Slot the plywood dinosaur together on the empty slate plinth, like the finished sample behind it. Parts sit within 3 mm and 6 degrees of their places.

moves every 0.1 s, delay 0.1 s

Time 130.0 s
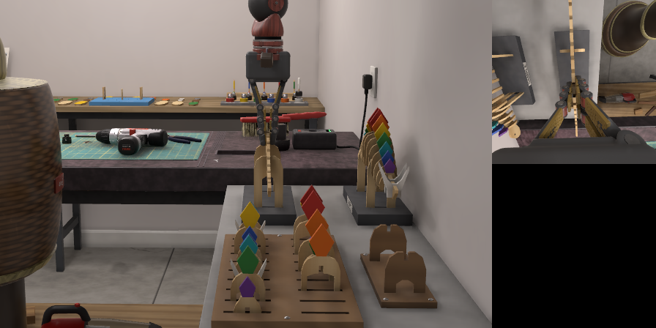C511 R512563634500600500400500502005e446415607

hold
hold
hold
hold
hold
R499488499
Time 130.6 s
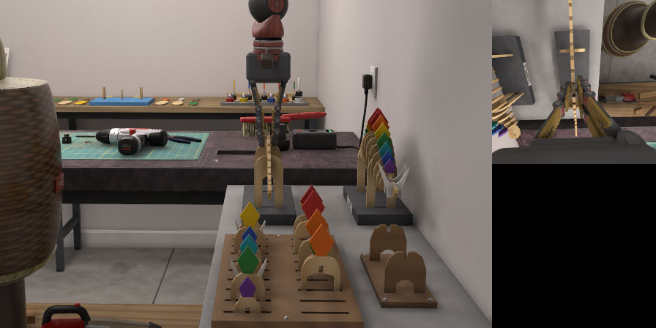C511 R512563634500600500400500502013e446415608

R499475498
R499459497
R499453493500501500500
R502463481500508500500
R504482469500515501505
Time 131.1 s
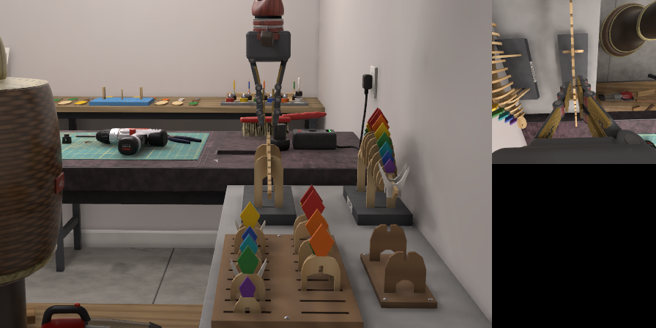C511 R512549633501600500400501503013e440407605

R506498459500519501500
R507504455500519500500
R506506454500520500500
R505505454500520500500
R505505454499520500500
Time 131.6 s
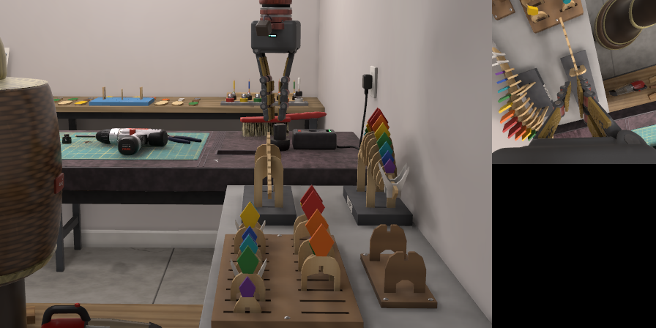C511 R515547613500600500406500533013e441404594

R505506454499520500500
R506506455500520500500
R506506454500520500500
R506506454499520499500
R506506454499520499500
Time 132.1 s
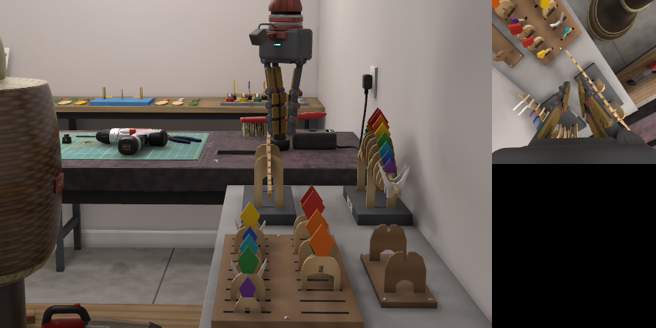C511 R519551588499600501426499567018e445407581

R506506455500520500500
R506506454500520500500
R506506454499519500500
R506506454499519500500
R506505455499520500500
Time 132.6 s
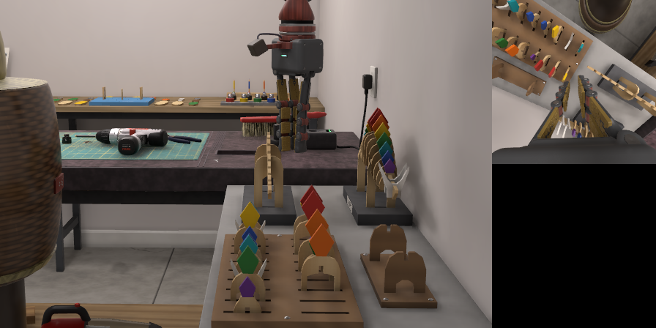C511 R522555564499600500454499589018e449411569

R506505455500520499500
R505506455500520499500
R505507455499520500500
R504511460499519500500
R504518467499518500500
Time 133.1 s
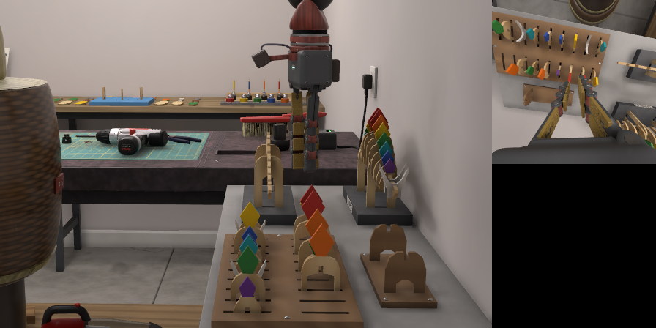C511 R526559541499600501489499599018e453417557

R503531477499512500500
R501541486
R500538494
R499527499500499499500
R498512502
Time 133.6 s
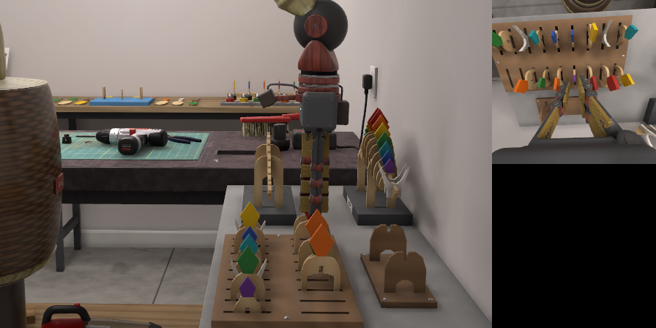C511 R528576531499600500503500600018e459430551

hold
hold
hold
hold
hold
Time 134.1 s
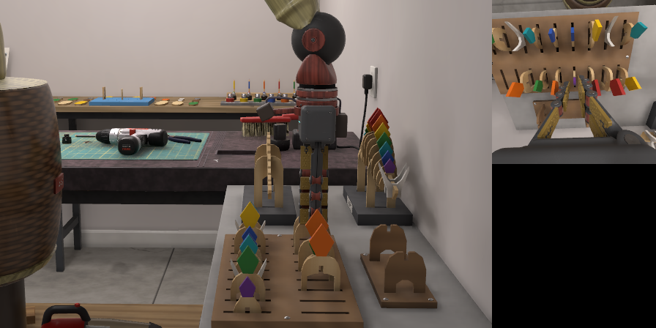C511 R527578532499600501502500600018e460430551

R500499502
hold
hold
R499498501
hold
hold
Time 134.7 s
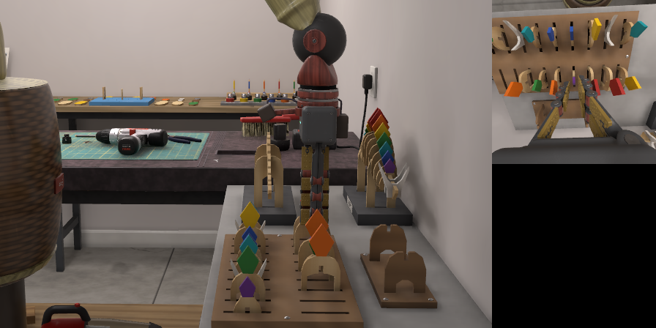C511 R527579532499600500502500600018e460431551

R499505501
R500511501
R499517501
R500516500
R498511501
hold
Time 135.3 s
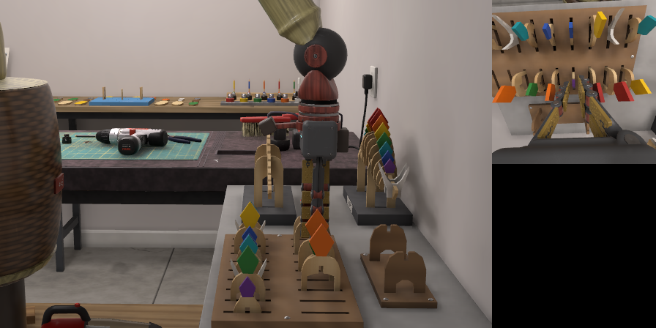C511 R528585532499600501502499600018e462435551

hold
R498498500500500499482
hold
hold
hold
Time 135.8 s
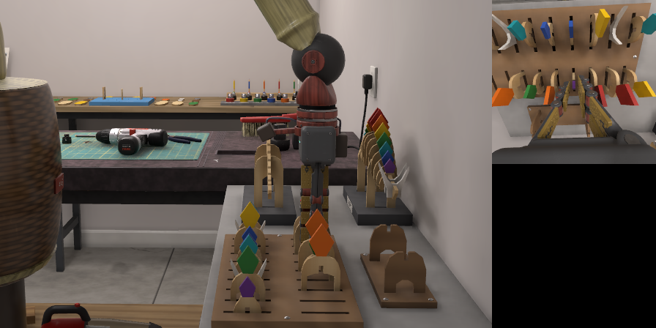C511 R528586532500600501502499600018e462436550

R499498501
hold
hold
hold
hold
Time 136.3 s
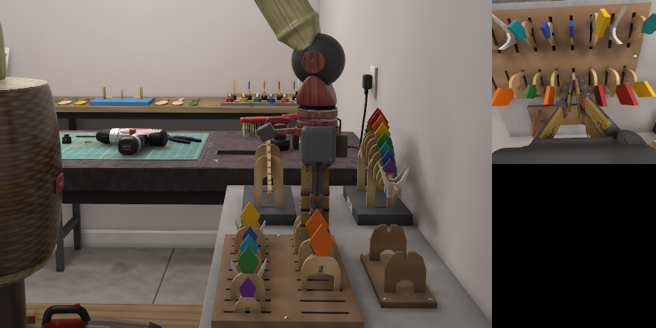C511 R528586532500600501502499600005e462436551

hold
R499496501
R499488501
R499476501
R499460501
